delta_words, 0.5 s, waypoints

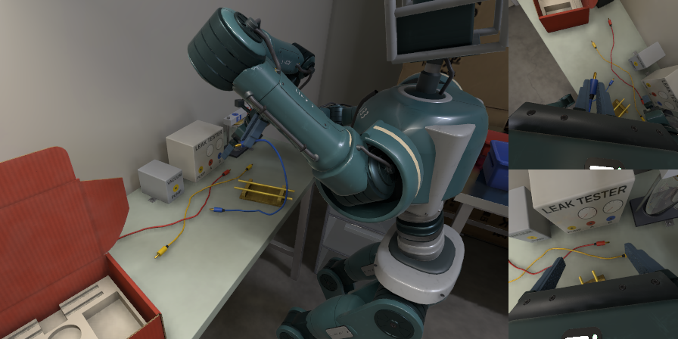R -48 533 957, -48 83 28, 50 -1 87, 110. L -3 356 680, -49 86 -15, -29 0 96, 13. Base. Camera 671, 2 54 84, 100 -3 0

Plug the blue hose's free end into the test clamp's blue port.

R right 4 down 30 near 77 tipaway 1 ccw 11 tipleft 3 close 59 L right 0 close 12
